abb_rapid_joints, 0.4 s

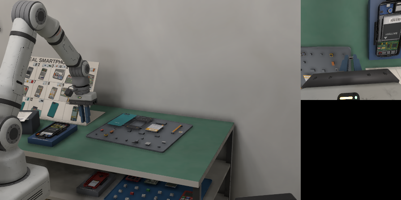R joints 1 24 114 -6 42 2, 533 -24 874, 0 -7 -100, -2 100 -7, 14. Torso joints 427. Base. Camera -952 -995 1539, 87 39 -31, 41 -91 -1
MoveAbsJ [1.1,24.0,114.1,-5.9,41.7,2.4], vmax, fine, tool0;
g_MoveTo 13.6;
Set_torso [427.0];
Set_base [0.0,0.0,0.0];

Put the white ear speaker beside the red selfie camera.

MoveAbsJ [-10.5,25.6,112.1,-6.6,43.5,13.0], vmax, fine, tool0;
g_MoveTo 12.0;
Set_base [0.1,0.0,0.0];
